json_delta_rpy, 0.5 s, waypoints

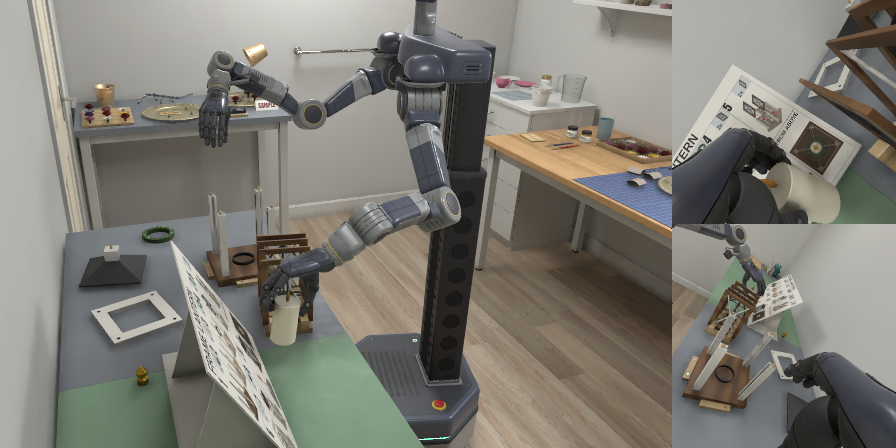R 603 55 1138, 1 21 -98, 9 97 21, 96, tips 15 -12 123, 21 106 124, 4 106 125, -13 107 122, -28 104 102. L 440 679 982, 27 24 -93, -96 8 -26, 47, tips 17 -16 125, 22 -78 126, 4 -78 126, -12 -90 122, -28 -92 108. Base. Camera 467 1717 1647, -11 -90 -42, -99 11 2

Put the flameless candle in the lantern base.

{"right": {"position": {"x": 0.1, "y": -1.1, "z": -0.1}}, "left": {"position": {"x": 7.8, "y": -20.9, "z": 120.0}, "rotation": {"roll": -0.1, "pitch": 0.3, "yaw": -0.1}, "grip": 0.35, "thumb": {"thumb_x": 0.0, "thumb_y": -5.9, "thumb_z": -0.7}, "index": {"index_x": -0.3, "index_y": 3.1, "index_z": -0.2}, "middle": {"middle_x": -0.6, "middle_y": 3.5, "middle_z": -0.4}, "ring": {"ring_x": -0.1, "ring_y": -0.2, "ring_z": 0.0}, "little": {"little_x": 0.2, "little_y": 0.6, "little_z": 0.6}}, "base": {"forward": -0.6, "left": -0.1, "turn_left": 0.0}}
